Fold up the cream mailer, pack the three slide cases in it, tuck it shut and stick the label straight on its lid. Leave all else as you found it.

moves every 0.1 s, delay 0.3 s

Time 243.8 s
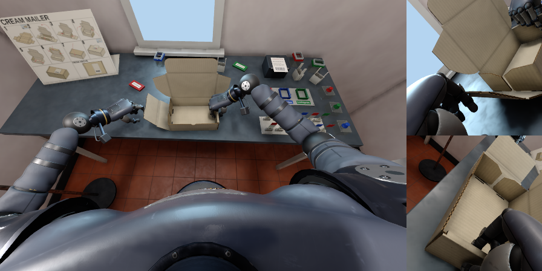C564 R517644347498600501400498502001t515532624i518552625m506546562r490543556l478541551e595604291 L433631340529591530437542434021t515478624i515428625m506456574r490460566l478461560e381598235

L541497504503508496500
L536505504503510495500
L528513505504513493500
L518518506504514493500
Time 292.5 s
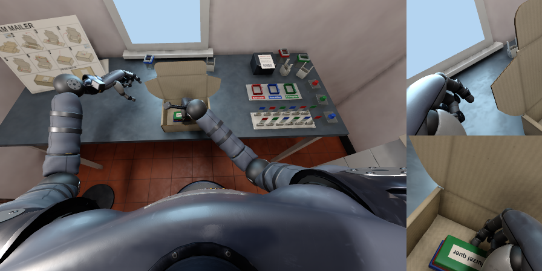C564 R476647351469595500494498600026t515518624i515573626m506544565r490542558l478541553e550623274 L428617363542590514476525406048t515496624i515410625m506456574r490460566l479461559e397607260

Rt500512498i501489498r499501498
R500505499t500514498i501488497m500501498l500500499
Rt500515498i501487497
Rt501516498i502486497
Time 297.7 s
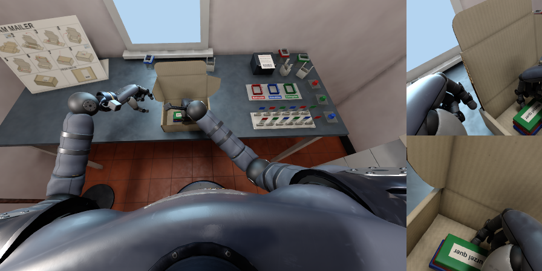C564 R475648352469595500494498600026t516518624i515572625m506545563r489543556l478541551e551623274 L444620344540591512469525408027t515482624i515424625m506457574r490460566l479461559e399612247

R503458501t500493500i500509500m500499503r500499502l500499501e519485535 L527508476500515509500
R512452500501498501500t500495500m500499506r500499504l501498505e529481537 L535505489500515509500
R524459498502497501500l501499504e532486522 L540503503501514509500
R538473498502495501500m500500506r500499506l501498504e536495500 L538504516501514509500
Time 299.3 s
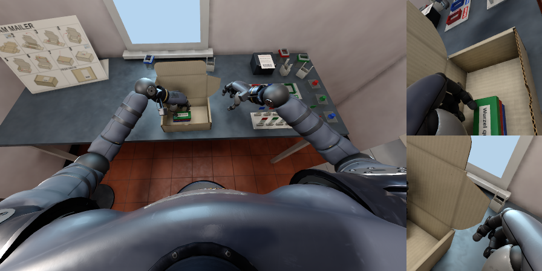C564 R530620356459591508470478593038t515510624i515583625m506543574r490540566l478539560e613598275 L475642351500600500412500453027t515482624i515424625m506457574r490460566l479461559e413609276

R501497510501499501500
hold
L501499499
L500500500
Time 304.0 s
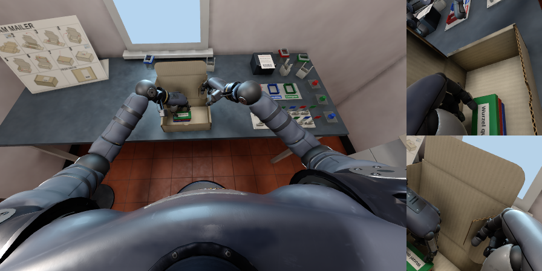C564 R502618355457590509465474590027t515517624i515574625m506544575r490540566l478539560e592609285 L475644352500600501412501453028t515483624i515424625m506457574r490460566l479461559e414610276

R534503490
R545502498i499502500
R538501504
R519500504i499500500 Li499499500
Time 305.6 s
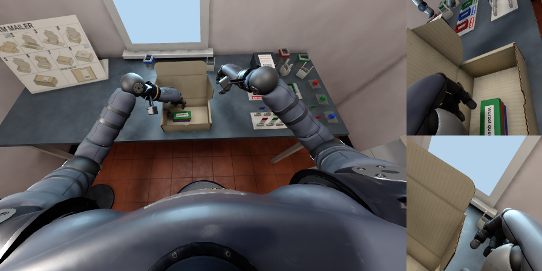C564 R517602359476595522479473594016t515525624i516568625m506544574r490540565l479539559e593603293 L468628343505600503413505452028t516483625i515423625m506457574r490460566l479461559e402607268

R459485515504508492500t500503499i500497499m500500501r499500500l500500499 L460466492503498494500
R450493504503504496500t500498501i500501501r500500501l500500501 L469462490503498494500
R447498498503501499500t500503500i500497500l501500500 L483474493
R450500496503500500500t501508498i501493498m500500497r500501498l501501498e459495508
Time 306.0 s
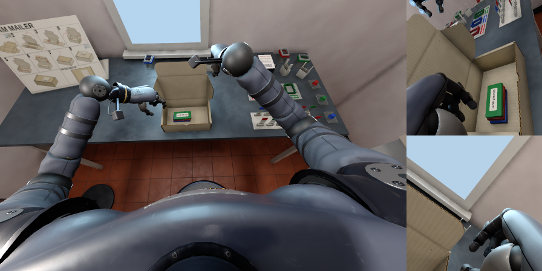C564 R508592368496595531493469595008t515531624i515564625m506544573r490540565l478539559e573597309 L449618338514599509415516450028t515482625i515424625m506457574r490460566l479461559e389602256

R469501498t500499500i499501500m499500500r500500501l501500500 L500500501
R489501500i499504501m500500501r500500501l500500501
L501500500
hold
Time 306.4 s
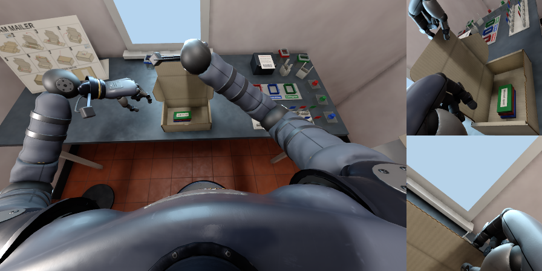C564 R487590368499594534494466594002t516535623i516559624m507544573r490541565l479540558e556595313 L443609336518598511416521449027t515482625i515424625m506457574r490460566l479461559e386599255

hold
hold
R502500499t500505500i501495500
R504500499
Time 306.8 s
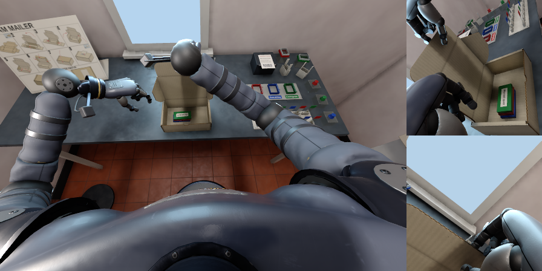C564 R485590368498594534494466594010t515529624i515564625m507544574r490540566l479539560e556595313 L442609337518598511416521449027t515482625i515424625m506457574r490460566l479461559e385599255

R503500499i501494500
Rt500504500i500495500
Rt500504500i500495500
R500501499501501500500t500504500i501494500
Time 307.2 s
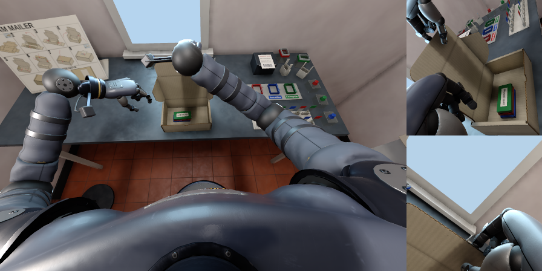C564 R486591368498594534494466594004t515533624i516560626m507544574r490540566l479539560e557595313 L443609337518598511416521449027t515482625i515424625m506457574r490460566l479461559e386599255

R501502491507501500500t500504500i501494500
R501503482513500501500t500504500
R502504477517500501500t500502499
R502506477518500501500t500507497i501491496m500500498r500500498l500500499
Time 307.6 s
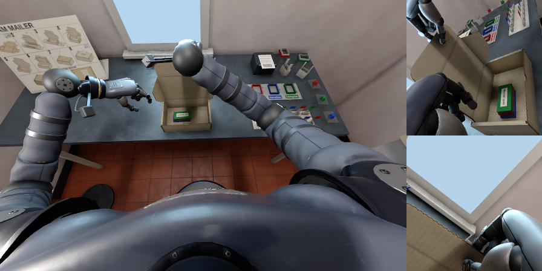C564 R486591368498594535495465594000t515537624i516555626m507544574r490540566l479539560e557596312 L443609336518598511416521449027t515482625i515424625m506457574r490460566l479461559e386599255

R501509477519500501500t501512495i502485494m500500497r500500497l501500497
R501512477519500501500t501514495i502485494m500500497
R502514478518500501500m500500497r500500497l501501497e517511486
R502517480518500501500m500500497r500500497l501500498e516509486
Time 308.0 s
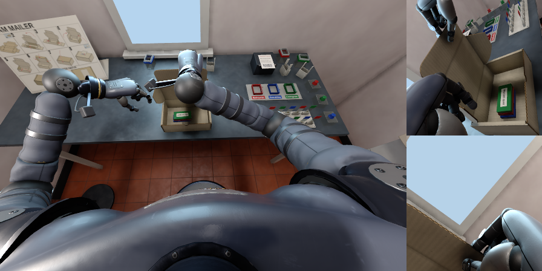C564 R487592360498584555495445583000t515538624i516553626m507544574r490540566l478539560e562601308 L443609337518598511416521449027t515482625i515424625m506457574r490460566l479461559e386599255

R501521484519500501500m500500497l500500498e514510485 Le503503500
R501524486518500501500t502510496i503485494m500500497r500500497l500500498e512510486
R501525490516500500500
R501524495513500500500t501506498m500500497r500501497l500501498
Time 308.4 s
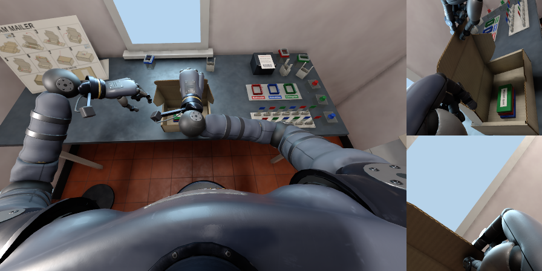C564 R488596351496562578497422562000t515541623i516554626m507544570r490540561l479540556e570607300 L443609337518598511416521449027t515482625i515424625m506457574r490460566l479461559e386600255

R500518500508500499500t501503499m500500497l500501498
R500512503502500499500
Rt501503499i502480492m500501497r500501498l500501498
hold
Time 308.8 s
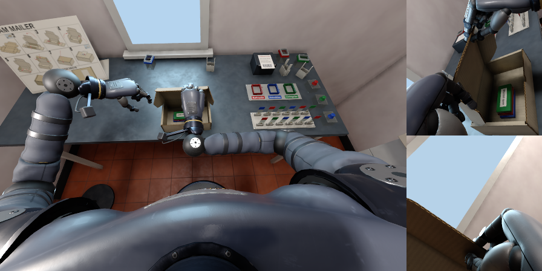C564 R488602346495542590498409542000t515545622i517558627m507544566r490541559l478540553e572610297 L442609337518598511416521449027t515482625i515424625m506457574r490460566l479461559e386600256

hold
R500509501500500499500i502487495r500501500
R500512499t501502499i501496499r500500501
R501515499t500500499i500501500m500500501l500500501
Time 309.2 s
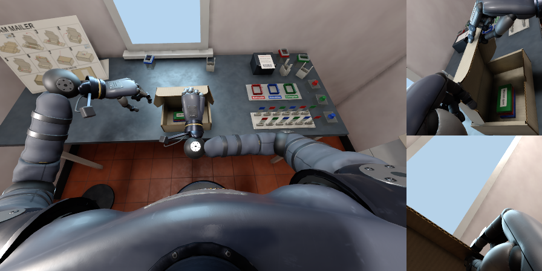C564 R488603346495541591498409541000t515542623i516555626m507545563r490542556l478541551e572610296 L443609337518598511416521449027t515482625i515424625m506457574r490460566l479461559e386600255

R501516501497501500500t500498500i500502500
R501517501495501500500t500496500i500501499
R501517501494500499500t500495501i500500499
R501516502494500499500t500488501i500505497m500498503r500500502l501498502
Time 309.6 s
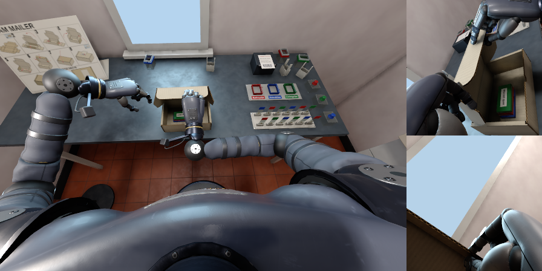C564 R488606345494540591497408540000t515542622i515560627m507545563r490542557l478542551e572611295 L443609337518598511416521449027t515482625i515424625m506457574r490460566l479461559e386600255

R501515504494501499500t500488501i500503497m500499504l500499503
R501514504494501499500t500490501m500499507r500499506l501498505
R501514504494501499500t500496501i500495498m500500506r500499504e500499501
R502512505495500499500i501491498m500500506r500500504l500500503e501499502
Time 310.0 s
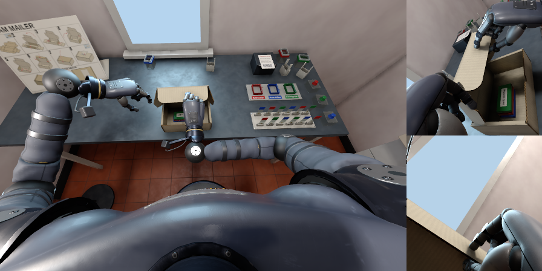C564 R488612344494546588497411546010t515533623i515571626m507544565r490541558l478540553e572612293 L443609337518598511416521449027t515482625i515424625m506457574r490460566l479461559e386600255

R502508506496500499500i501487498r500500502l500500502e501499501
Ri502486499r500500502
R500501503497501500500i502488499r500500502l501500501
R500489502495501500500i501490499r500500502l501500501
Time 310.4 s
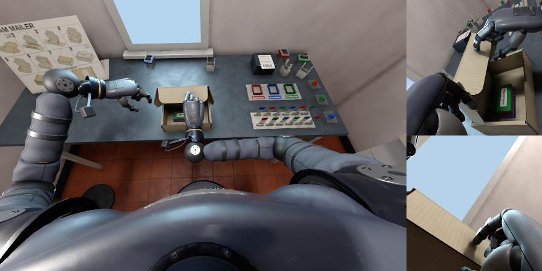C564 R488615345495551586497414551018t515526624i514575624m507544573r490541563l478539557e573612293 L443609337518598511416521449027t515482625i515424625m506457574r490460566l479461559e387600255

R499474503491500499500
R499463507488500499500i500496500l500500501e493491515
R499458509487500499500i500499501e488488519
R500460505486500499500i500501501e484489517
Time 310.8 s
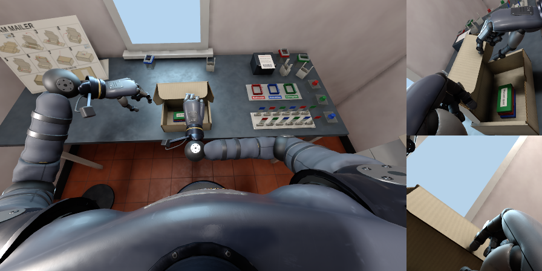C564 R488614345495554584497416554013t515526624i516564624m507544574r490541566l479539559e572612293 L443609337518598511416521449027t515482625i515424625m506457574r490460566l479461559e386600255

R500466498487500499500i500503501e482492513
R500479496492500500500i500505501e487495508
R500492498497500500500i499505501
hold
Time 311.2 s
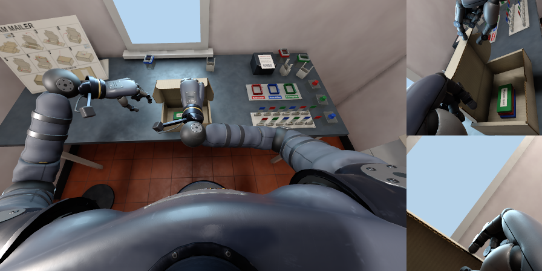C564 R488596347496571570496430571011t515527624i516562625m507544574r490541566l479539560e566607301 L443609336518598511416521449027t515482625i515424625m506457574r490460566l479461559e386600255

hold
hold
Lt500503500i500496501m500500504r500501501
Lt500512501i501488501m499496521r499502514l501502505
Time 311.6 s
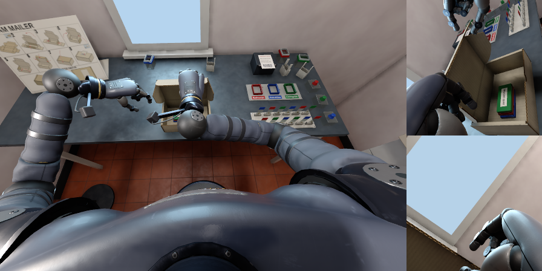C564 R488593346496574567495433574014t515527624i515567626m507544574r490541566l479539560e565607302 L443609336518598511416521449027t515482625i515424625m506457574r490460566l479461559e386600255

Lt500521501i504477500m498475543r498490539l500500525
Lt501522499i505477498m498452544r496455553l496478545
Lt501516498i503487498m499443528r498439541l492442539
Lt500510497i502494499r499449517l492437517
Lr501478501l497460499
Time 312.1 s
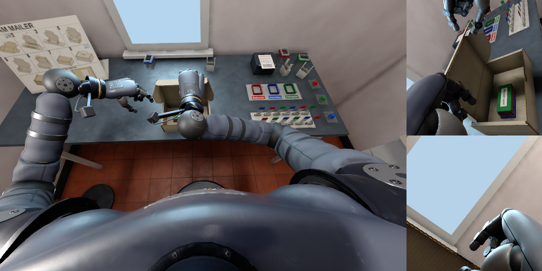C564 R488593346496574567495433574014t515527624i515567626m507544574r490541566l479539560e565607302 L443609337518598511416521449047t515494626i517411627m505453597r490462583l480464568e386600255

Li501498500m500493500r500487498l500483494
Li501499500m500497500
Ll500496498
Rt500496501i500505501m499500504r500499500 Lr500498499
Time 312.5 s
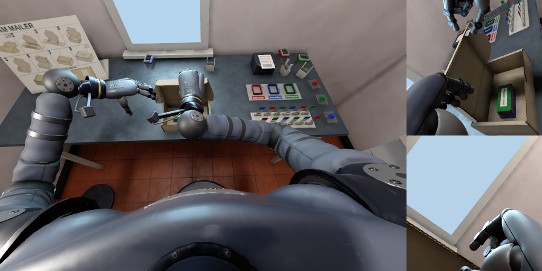C564 R488593346496574567495433574014t515527624i515567626m507544574r490541566l479539560e565607302 L443609337518598511416521449096t515511623i520396625m504397625r487401623l472402605e386600255

Rt500485502i500517502m499504520r500496509l501499503 Li500499500
Rt500472501i502528501m497525542r498504534l501499522
Rt500468498i504528499m496549545r497536553l497520545
Rt500475496i506522496m498557529r494560544l491554542
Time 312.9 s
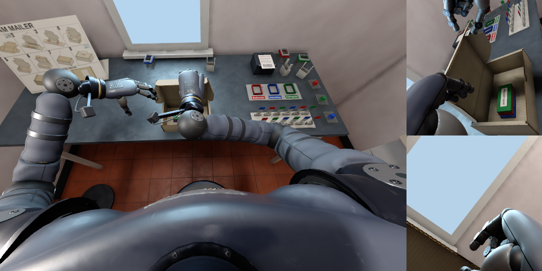C564 R488593346496574567495433574015t515526625i515568626m507544575r490541566l479539560e565607302 L443609337518598511416521449096t515512623i521395624m504394625r487393622l472396602e386600255

Rm501535509r496556522l490562520
Rm502518500r502531503l496540500
Rm501507500r502515498l501517495
Rt500499500m500505500r502509498l502506497
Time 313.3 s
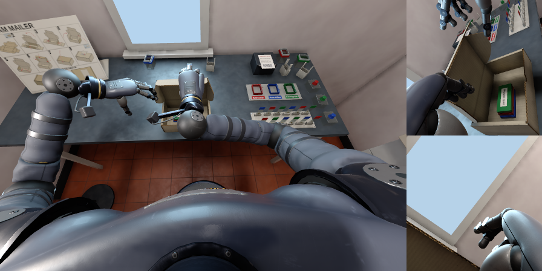C564 R488593346496574567495433574092t515491624i520600626m503595626r485582623l473572610e565607302 L443609337518598511416521449096t515512623i521396625m504394625r487393621l472395602e386600255

Rl501504498
Rl500504498
hold
hold
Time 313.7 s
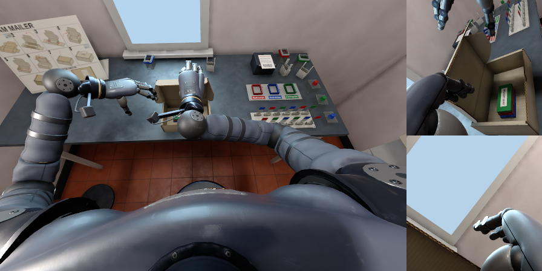C564 R488593346496574567495433574096t515487623i521601626m504606626r487606622l472601604e565607302 L443609337518598511416521449096t515512623i521396625m504394625r487393621l472395602e386600255

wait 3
R508498504498493499500t500511502i500497500m500494500r500494500l500496502 L497499509501500498500t500488502i500506501m500506500r500506500l500504502
R516495507496486497500t500517502i500491500m500488500r500488500l500491505 L494498517502501497500t500482502i500512501m500512500r500512500l500509505
R521493509495483496500t500515501m500488500r500488500 L493497522502501497500m500512500r500512500
R520493508495483497500t500510500i500495499m500488500r500489500l500494503 L494497522502501497500t500489500i500506499m500512500r500512500l500506503
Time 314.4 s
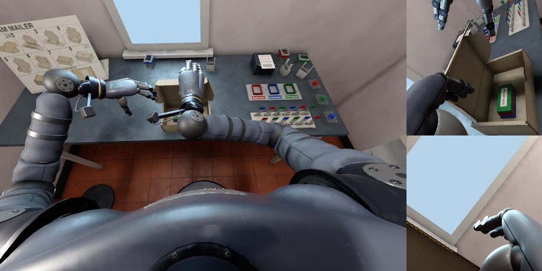C564 R488593346496575566494433574096t515488623i521601626m504606625r487607622l472604602e565607302 L443609337518598511416521449096t515512623i521396625m504394625r487393621l472395602e387600255

R519493508495483497500t500508500i500494499m500488500r500488500l501491503 L493497521502501496500t500496500i500507499m500512500r500512500l500509503
R518493507495482497500t500505500i500491500m500490500r500490500l500490502e548472500 L492498520502501496500t500499500i500504500m500506500r500505500l500509503
R518493508495482497500t500504500m500495500r500495500e547468498 L493498521502500497500t500494500i500501500m500499500r500503500l500506502
R518493508495483497500i500497500m500498500r500498500l500497500e543467496 L496499521502500497500t500498500i500501500m500503500r500503500l500504500
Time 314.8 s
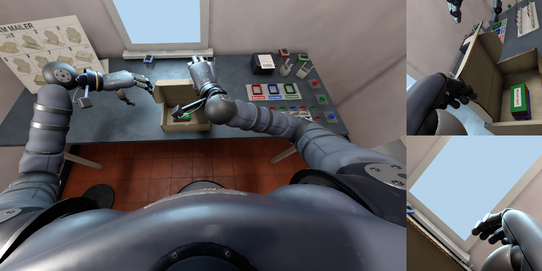C564 R496590350483580557470441575068t515507625i521590626m504589625r487590622l472593608e587598302 L439608347524596514417528452067t515493625i521410626m504411625r487411621l472406608e389600261

R517494509495483497500t500502500i500501500m500499500 L497499522502501497500t500497500i500503500
R516495510495483497500t500507499i500498499m500497499 L498500522502501497500
R513496512495483497500t500501500i500500499m500499500 L503501519502500497500i500503500
R510497513495482497500t500506500i500496500m500498500 L510502516502500497500t500498500i500500499m500501500
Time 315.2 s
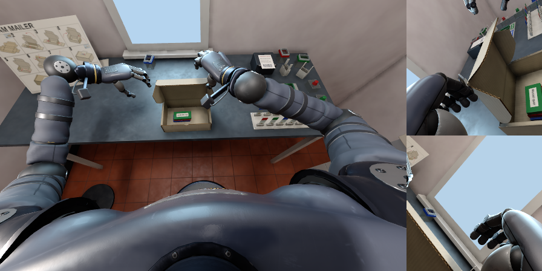C564 R503588352475584547451447569058t515510625i521583626m504584625r487584622l472586609e601588302 L437607355529595516418533453062t515490625i521412626m504414625r487415621l472414609e391599266

R507499515495482497500t500497500i500501500m500501500 L516502511t500492499i500503499m500503499
R505501518495483497500t500497500m500501500 L520502506t500499500i500500499m500501500
R502504519495483497500 L522502503501500500500t500502500i500501500m500499500
R499508519495483498500 L522501502
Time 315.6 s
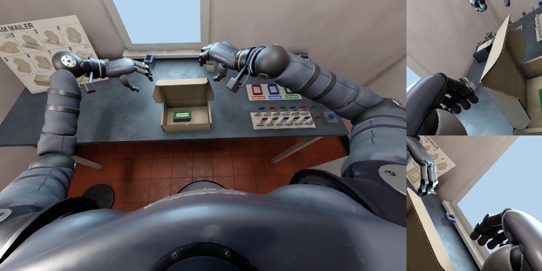C564 R508586357469589534432454557052t515515625i521582625m504582625r487584622l473586609e613574300 L440607363533593518419537455057t515488625i521416625m504417625r487416621l472415609e395599273

R497521517495485498500 L522502501m500499500
R496535513497489498500 L521501501
R497546506498494499500e490517502 L513501501
R497547501e494517498
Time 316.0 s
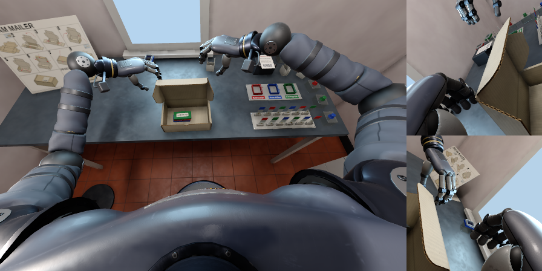C564 R508591366466592518417461540057t515511624i521583625m504583625r487584622l473586609e611567306 L451608364533593519419538455057t515489625i521417625m504417625r487416621l472415609e400601275

R498531499 L501499499
hold
hold
hold
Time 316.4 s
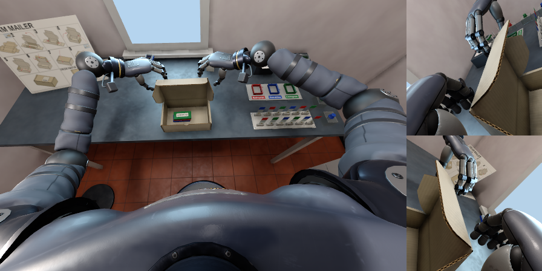C564 R507608367466593514415463536057t515511625i521583625m504583625r487584622l473586609e607574305 L454608365533593519419538455057t515489625i521417625m504417625r487416621l472415609e401602276

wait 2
R500499500
hold
R501499500
hold
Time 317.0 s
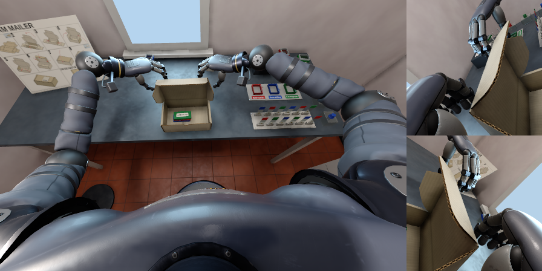C564 R507608367466593514415463536057t515511625i521583625m504583625r487584622l473586609e608574305 L454608365533593519419538455057t515489625i521417625m504417625r487416621l472415609e401602276

hold
R493501496500499500500 L505501496500501500500
R487502492500498500500 L510502494500502500500
R484503490500498500500 L514503493500503500500
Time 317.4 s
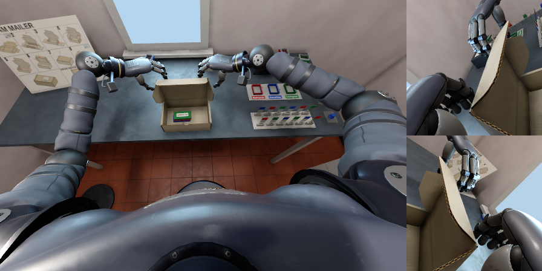C564 R507608367466593514415463536057t515511625i521583625m504583625r487584622l473586609e608574305 L454608365533593519419538455057t515489625i521417625m504417625r487416621l472415609e401602276

R485504490500497500500 L514504492500503500500
R490508489500496500500 L511508490500503500500
R496511489500496500500 L506511489500504500500
R499514489500495500500t501503500 L503514489500505500500
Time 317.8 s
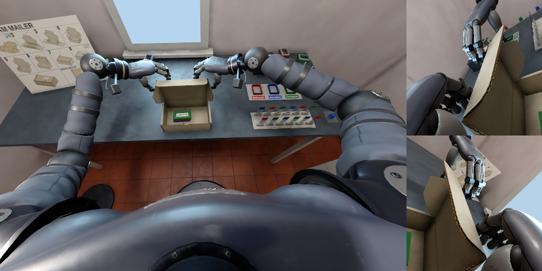C564 R502609364465593514414463534058t515510624i521583625m504583625r487584622l473586609e606574307 L458609362533593518418538457058t515490625i521417625m504417625r487416621l472415609e402603276

R499516489500495500500 L501516489500506500500
R500517490500495500500i501499500 L501517490499505500500t501497500i500501501
R500516491500495500500t501503500 L501517492499504500500
R499517493500498498500t501504500 L502518493499502501500t501498500r500503500l500502500
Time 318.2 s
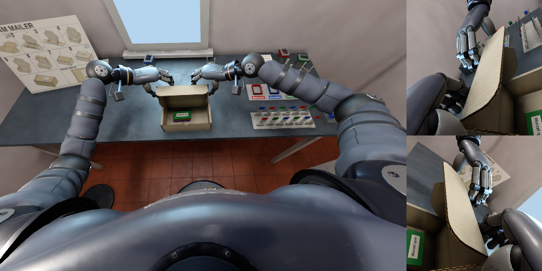C564 R500615359465593511411463527059t515509624i521584625m504583625r487584622l473586609e605578306 L461615357534593515415538464059t514491624i521416625m504417625r487416621l472415609e403605272

R499518494499501497500 L502518494499500503500t501494500i500503500m500502500r500506500l500505500
R499517495498504496500 L502517496499497504500t501490499i500506499
R499516497499505496500i500498501 L501516497498495504500t500489499m500503499
R500514498499505496500t500504500 L500514498498494504500t500492500m500503500r500503500l500503500
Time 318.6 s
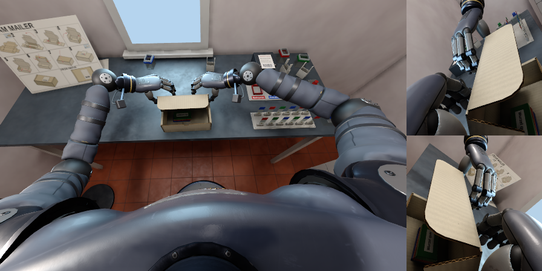C564 R500622356467594509410465525059t515510624i521583625m504583625r487584622l473586609e605580304 L461622354533594513413535466059t515490624i521416626m504417625r487419621l472417609e403607270

R502512499499505497500e500499500 L498512498499495503500r500503500l500504500
R504509499 L497510499t499497500
R505506500500502500500 L495507500500498501500t499499500i501502500
Lt499500500
